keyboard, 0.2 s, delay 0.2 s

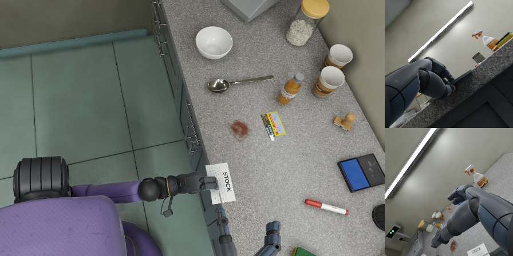R 138 540 54, 21 10 97, 96 16 -22, 83, tips 17 -11 104, 26 92 107, 7 92 107. L 134 925 204, 84 53 15, -52 85 -9, 0, tips 17 -36 104, 26 -50 106, 7 -50 106. Camera 1837, 7 91 40, 100 -7 0

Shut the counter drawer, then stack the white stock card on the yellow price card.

L> r4
